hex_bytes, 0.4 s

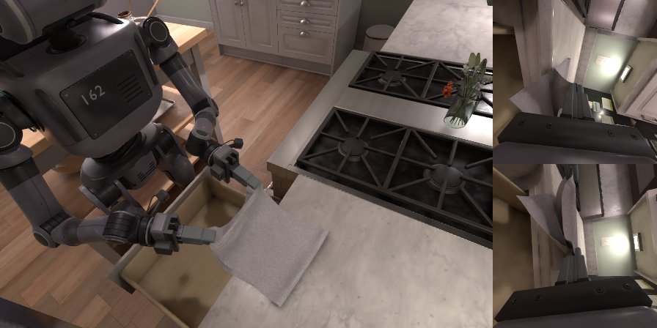R -154 558 285, 98 18 -10, 18 -98 -2, 2. L -51 553 422, 74 17 -65, 14 -99 -9, 2. Camera 1537, -10 74 66, 99 13 0

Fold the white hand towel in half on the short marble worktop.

77AAE487687280C805FF6815ACA84A87B7FD808FEF
